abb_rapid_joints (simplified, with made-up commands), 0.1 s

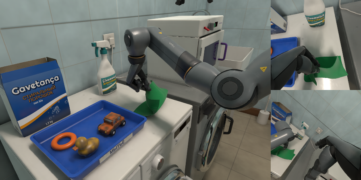R joints 99 46 -57 98 -107 98 -110, 501 35 417, 0 0 -100, 100 0 0, 96, tips 17 -13 122, 29 106 123, 6 107 125, -18 107 121. L joints 34 20 -12 83 32 -104 54, 603 203 89, -44 -41 -80, -72 -37 58, 0, tips 14 -38 125, 24 -52 125, 6 -45 64, -14 -43 56. Torso joints 723. Camera 212 734 396, 59 -69 -43, -77 -63 -4
T_ROB_R: MoveAbsJ [99.0,45.9,-56.9,97.8,-106.8,98.0,-110.4], v10, fine, tool0;
T_ROB_R: g_MoveTo 96.0;
T_ROB_R: Set_thumb [16.8,-12.7,121.9];
T_ROB_R: Set_index [29.1,106.0,123.5];
T_ROB_R: Set_middle [5.6,107.0,124.6];
T_ROB_R: Set_ring [-18.0,106.8,121.1];
T_ROB_L: MoveAbsJ [34.2,20.4,-11.6,83.1,32.4,-104.4,53.6], v10, fine, tool0;
T_ROB_L: g_MoveTo 0.0;
T_ROB_L: Set_thumb [14.4,-38.4,125.0];
T_ROB_L: Set_index [23.9,-51.7,125.3];
T_ROB_L: Set_middle [5.6,-44.9,63.5];
T_ROB_L: Set_ring [-13.6,-43.2,56.1];
Set_torso [722.6];

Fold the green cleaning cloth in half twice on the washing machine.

T_ROB_R: MoveAbsJ [99.0,46.0,-56.9,97.9,-106.8,98.0,-110.3], v10, fine, tool0;
T_ROB_L: MoveAbsJ [31.1,20.6,-14.8,88.7,26.9,-102.5,56.0], v300, fine, tool0;
T_ROB_L: Set_thumb [17.6,-52.2,121.3];
T_ROB_L: Set_index [23.0,-39.1,120.7];
T_ROB_L: Set_middle [5.6,-45.0,63.6];
T_ROB_L: Set_ring [-13.4,-42.8,56.3];
